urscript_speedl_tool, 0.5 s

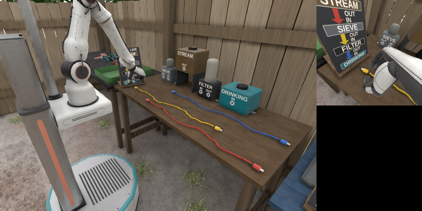R -204 508 1329, -26 93 24, 66 -1 75, 17, tips 24 40 155, 24 93 157, 9 62 105, -14 57 94, -30 56 85. Base. Camera 579, 0 48 88, 100 1 0

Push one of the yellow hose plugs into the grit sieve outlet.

speedl(in_tool([-0.025, 0.031, 0.049, -0.08, 0.34, 0.20]), a=5)
rq_move(225)
set_thumb([0.000, 0.000, 0.000])
set_index([0.000, 0.000, 0.000])
set_middle([0.000, 0.000, 0.000])
set_ring([0.000, 0.000, 0.000])
set_little([0.000, 0.000, 0.000])
set_base([0.000, 0.000, 0.000])
